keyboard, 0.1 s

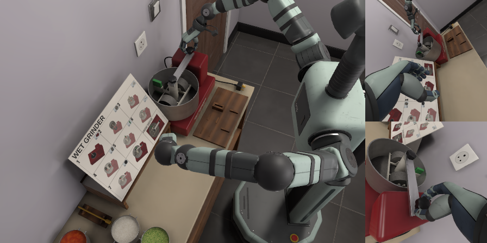R -3 1027 1084, 2 100 -3, -95 1 -32, 29, tips 13 18 105, 19 59 105, 5 61 105, -8 36 46. L -70 939 498, -1 100 0, 9 0 -100, 45, tips 12 -11 104, 18 -68 106, 3 -68 105, -10 -69 102. Base. Camera 2085, -3 83 55, 100 4 0

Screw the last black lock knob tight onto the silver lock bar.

R> f2 s1 x14
